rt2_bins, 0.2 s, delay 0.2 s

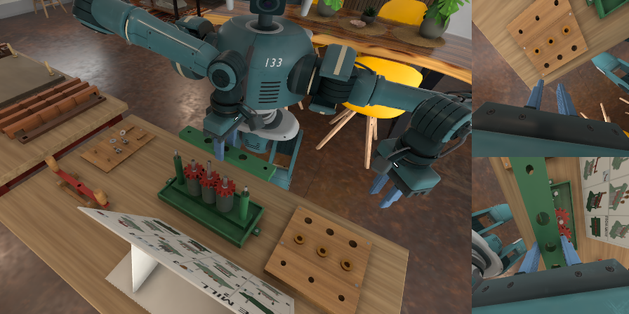R 324 20 1033, 0 -1 -100, 99 -16 1, 40. L 307 385 1029, 1 0 -100, -82 -58 -1, 27. Base. Camera 740 201 1475, -66 -24 -72, -38 92 5

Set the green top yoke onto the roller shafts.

0 128 128 128 128 128 128 252 128 128 128 128 128 128 193 128 128 128
